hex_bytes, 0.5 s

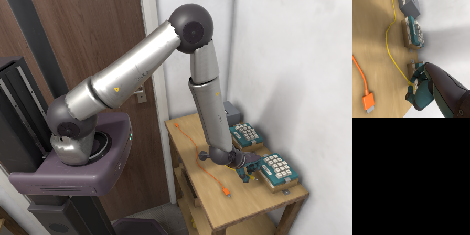R 224 664 499, 36 90 -25, 53 2 85, 2, tips 18 35 106, 18 57 108, 7 45 63, -10 43 56, -22 41 51. Base. Camera 1508, -4 60 80, 100 7 0

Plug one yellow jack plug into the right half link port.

86B8A17AF6058383D0FFF8017F3809801812808800800800800800800800800800800800800
